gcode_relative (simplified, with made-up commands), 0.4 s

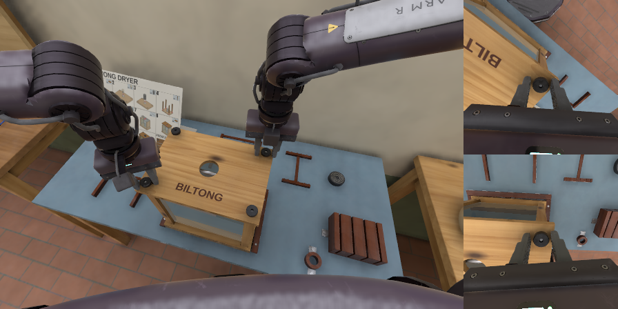R 446 -115 304, 0 0 -100, -19 -98 0, 33. L 378 182 303, -1 0 -100, -23 97 0, 33. Base. Head -4 54. Camera 129 -4 739, 58 -4 -81, -7 -100 0

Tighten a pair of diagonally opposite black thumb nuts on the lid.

T1 G91 G1 X-0.7 Y-0.7 Z0.2 A0.1 B-0.2 C45.2 S33.3
T2 G91 G1 X-0.2 Y0.2 Z0.1 A-0.2 B-0.3 C44.4 S32.6
